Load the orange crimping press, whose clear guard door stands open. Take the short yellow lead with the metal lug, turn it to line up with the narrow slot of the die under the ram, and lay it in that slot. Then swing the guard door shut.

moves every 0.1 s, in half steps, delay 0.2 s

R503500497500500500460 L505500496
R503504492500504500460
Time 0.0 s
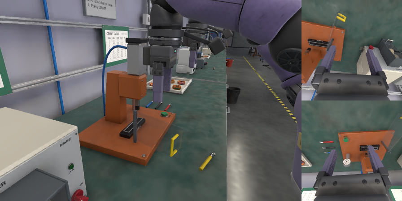C521 R536530403500600500468500405068e590501402 L505536340500600500468500405068e545504303

R503510488498512501460
R505524476497526503500e502512514
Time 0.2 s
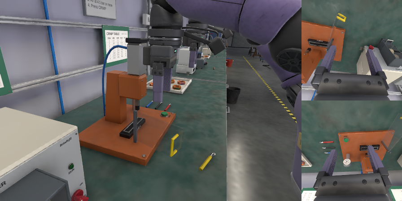C521 R536530403500600500468500405068e590501402 L505536340500600500468500405068e545504303

R507540460493540505473e505520526
R507552449491552504500e505522526
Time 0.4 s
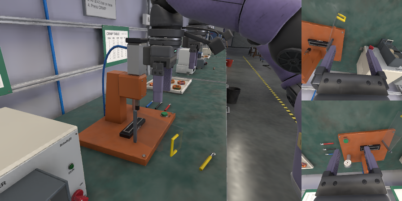C521 R536532401500600499461499408045e591501402 L505536340500600500468500405068e545504303

R507560440489562505500e501522523
R508564436486566504500e497526523
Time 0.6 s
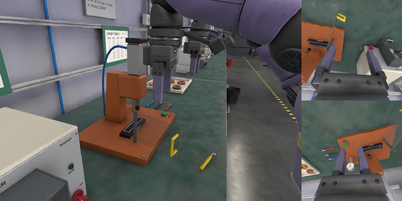C521 R537537397497600497446496416025e592503406 L505536340500600500468500405068e545504303

R508566436486568502500e492524517
R508566436486568502500
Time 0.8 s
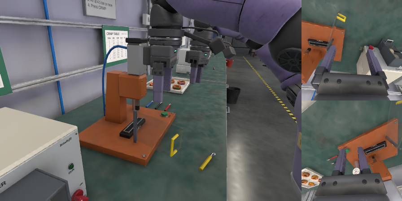C521 R537545390495600494427492432025e593505408 L505536340500600500468500405068e545504303

R508564436483566501500
R508564436482566499500
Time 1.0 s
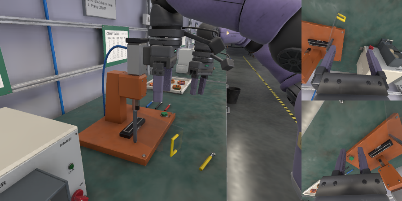C521 R537552383492599491412488453025e593507410 L505536340500600500468500405068e545504303

R506566437482566499500e475514498
R508566436480568498500e471514493
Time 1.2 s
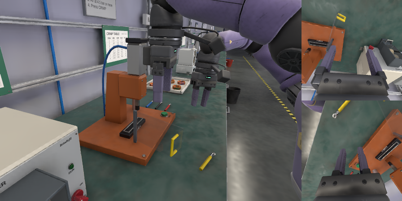C521 R538559376489598487404486478025e593508411 L505536340500600500468500405068e545504303

R508566436479566496500e468504481
R507562440481562495500e463508479
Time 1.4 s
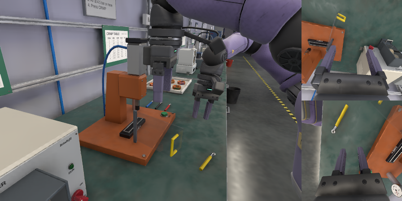C521 R538567369486598483401486504025e590509410 L505536340500600500468500405068e545504303

R507558445481558495500e461514480
R506550452482550494500e462518481
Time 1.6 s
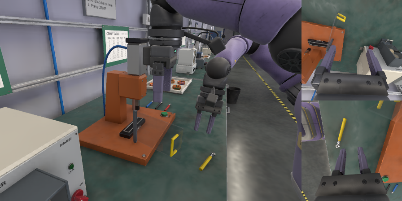C521 R539574363483596480405489529025e587509408 L505536340500600500468500405068e545504303

R505538461485538495500e468520485 L504500498
R504526472490528496500e475518491
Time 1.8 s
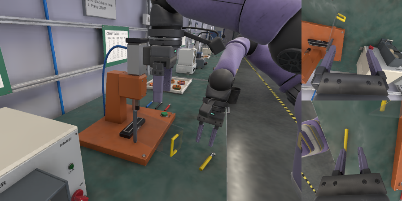C521 R539581357480595477413494549025e583510406 L505536340500600500468500405068e545504303

R504518483493518499500e481520497
R504510490496508500500
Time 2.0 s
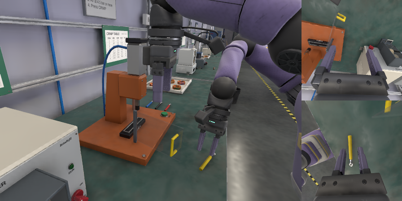C521 R540584353479595475420498560025e580511404 L505536340500600500468500405068e545504303

hold
hold
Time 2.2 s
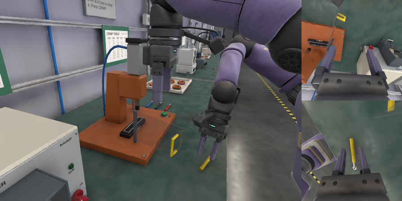C521 R540586352478594474424500565025e578513404 L505536340500600500468500405068e545504303

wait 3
R504498498
hold
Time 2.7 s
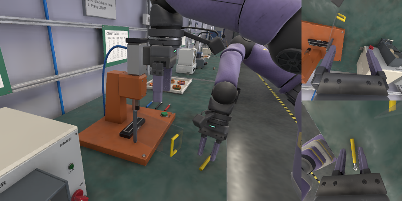C521 R540586351478594474424501565025e578513404 L505536340500600500468500405068e545504303

hold
R502502499
R502512499500502500500
R502522499e487520501
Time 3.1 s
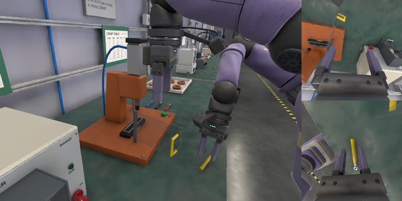C521 R540586351478594474424501565025e578513404 L505536340500600500468500405068e545504303

R504526498e485530506
R504526500e487528505
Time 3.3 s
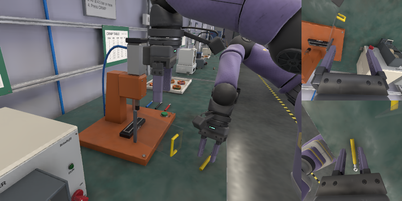C521 R540588351478594474424501565025e577514403 L505536340500600500468500405068e545504303

R502520499501500502500e489518500
R502512499
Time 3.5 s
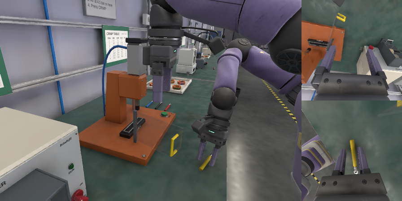C521 R540591351478594474424501565025e576517404 L505536340500600500468500405068e545504303

hold
R504500498
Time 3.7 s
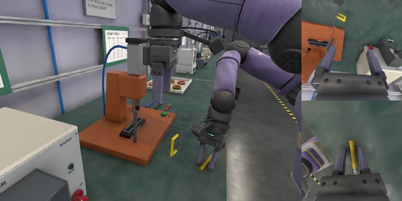C521 R540593351478594474424500565025e575518404 L505536340500600500468500405068e545504303

hold
R502500499500500500474
hold
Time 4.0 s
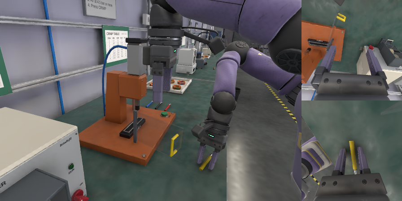C521 R540594351478594474424500565025e575519404 L505536340500600500468500405068e545504303

hold
R504498498
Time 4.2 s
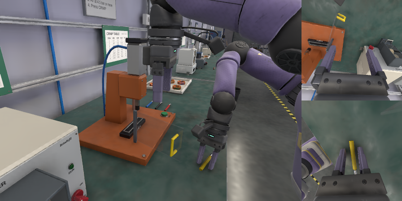C521 R540594352478594474424500565025e575519404 L505536340500600500468500405068e545504303

hold
hold
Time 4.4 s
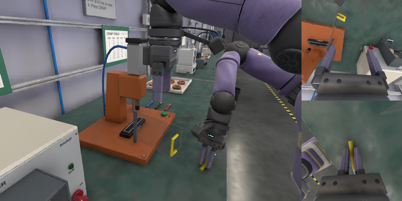C521 R540594352478594474424500565009e575519404 L505536340500600500468500405068e545504303

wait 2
R499488503502498504500
R491476510504496509500
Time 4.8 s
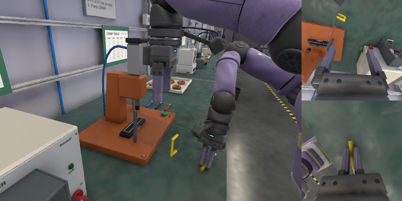C521 R540594352478594474424500565008e575519404 L505536340500600500468500405068e545504303

R472468527509492520500e517502519
R449462543514486533500e522508527
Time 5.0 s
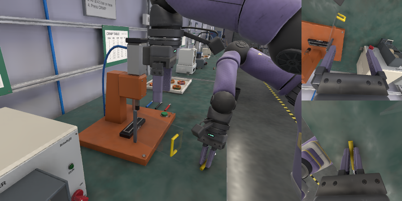C521 R539593352477594474424499565008e575518404 L505536340500600500468500405068e545504303

R429462558517486541500e522512527
R414464569521486543500e518520527
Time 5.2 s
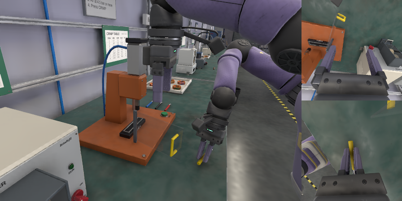C521 R536589355471593476422492562008e578518407 L505536340500600500468500405068e545504303

R404468571521488543500
R401474568518492542500
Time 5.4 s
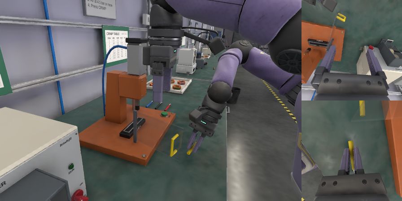C521 R529585361459589480421476557008e581519410 L505536340500600500468500405068e545505303

R403482563516494539500
R408486554515496535500
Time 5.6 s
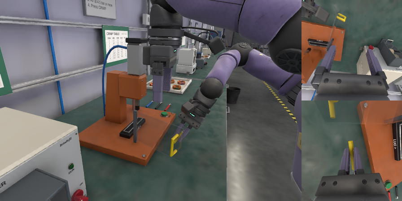C521 R518582369446583484424460550008e582521412 L505536340500600500468500405068e545504303

R418488541511496530500e472522486
R428492530508498525500
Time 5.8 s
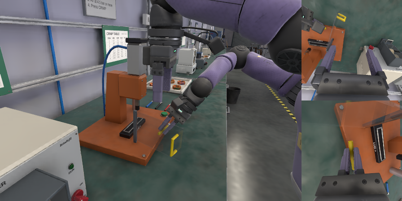C521 R507580377435575488429446546008e581524413 L505536340500600500468500405068e545504303

R444494522507498521500
R456496514505498517500
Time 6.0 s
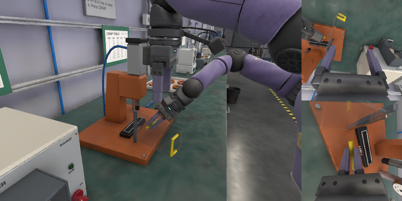C521 R497578382427568490435436542008e579526412 L505536340500600500468500405068e545504303

R471498508505500511500
R483498501502500506500
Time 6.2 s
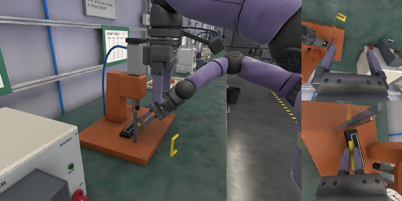C521 R490578385422562491440430540008e576528410 L505536340500600500468500405068e545504303

hold
hold
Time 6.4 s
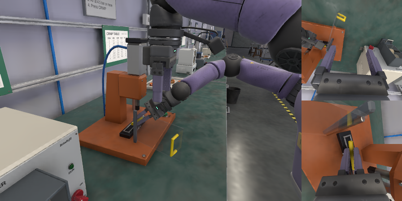C521 R486578387419559492443427538008e575530409 L505536340500600500468500405068e545504303

hold
hold
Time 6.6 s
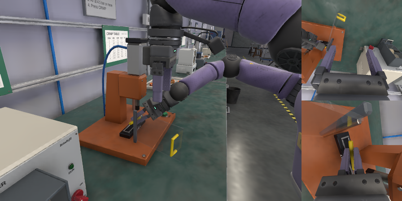C521 R485578387419558492444427538008e574530409 L505536340500600500468500405068e545504303

hold
hold
R505500496
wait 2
